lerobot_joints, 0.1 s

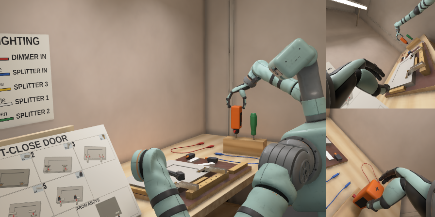R joints 85 88 -44 58 130 -93 15, 593 -519 225, 1 10 -99, 99 14 3, 58, tips 13 4 104, 18 75 105, 3 75 106. L joints 17 48 33 124 126 -83 -2, 445 287 148, 39 -51 -77, -47 61 -64, 22, tips 13 -22 104, 18 -56 105, 4 -57 106. Torso joints 163. Base. Camera -233 1136 490, 60 -79 -15, -80 -60 -2
{"right_j1.pos": 84.9, "right_j2.pos": 88.1, "right_j3.pos": -44.2, "right_j4.pos": 58.3, "right_j5.pos": 129.6, "right_j6.pos": -93.4, "right_j7.pos": 15.1, "right_grip.pos": 72, "right_thumb_x.pos": 12.9, "right_thumb_y.pos": 4.1, "right_thumb_z.pos": 104.4, "right_index_x.pos": 17.5, "right_index_y.pos": 74.7, "right_index_z.pos": 105.4, "right_middle_x.pos": 3.2, "right_middle_y.pos": 75.0, "right_middle_z.pos": 105.5, "left_j1.pos": 16.6, "left_j2.pos": 48.1, "left_j3.pos": 33.1, "left_j4.pos": 124.3, "left_j5.pos": 126.1, "left_j6.pos": -82.6, "left_j7.pos": -2.4, "left_grip.pos": 27, "left_thumb_x.pos": 12.9, "left_thumb_y.pos": -22.3, "left_thumb_z.pos": 104.5, "left_index_x.pos": 17.7, "left_index_y.pos": -56.2, "left_index_z.pos": 104.9, "left_middle_x.pos": 3.5, "left_middle_y.pos": -56.5, "left_middle_z.pos": 105.6, "t1.pos": 163.2, "forward.pos": 0.0, "left.pos": 0.0, "turn_left.pos": 0.0}

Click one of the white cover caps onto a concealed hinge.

{"right_j1.pos": 90.7, "right_j2.pos": 87.4, "right_j3.pos": -46.4, "right_j4.pos": 59.8, "right_j5.pos": 130.1, "right_j6.pos": -97.6, "right_j7.pos": 18.7, "right_grip.pos": 72, "right_thumb_x.pos": 12.9, "right_thumb_y.pos": 4.2, "right_thumb_z.pos": 104.4, "right_index_x.pos": 17.5, "right_index_y.pos": 74.9, "right_index_z.pos": 105.4, "right_middle_x.pos": 3.3, "right_middle_y.pos": 75.2, "right_middle_z.pos": 105.6, "left_j1.pos": 16.4, "left_j2.pos": 47.7, "left_j3.pos": 32.9, "left_j4.pos": 124.2, "left_j5.pos": 125.9, "left_j6.pos": -82.7, "left_j7.pos": -2.8, "left_grip.pos": 27, "left_thumb_x.pos": 13.0, "left_thumb_y.pos": -22.0, "left_thumb_z.pos": 104.5, "left_index_x.pos": 17.8, "left_index_y.pos": -56.4, "left_index_z.pos": 104.9, "left_middle_x.pos": 3.5, "left_middle_y.pos": -56.6, "left_middle_z.pos": 105.9, "t1.pos": 165.4, "forward.pos": 0.0, "left.pos": -0.2, "turn_left.pos": 0.0}
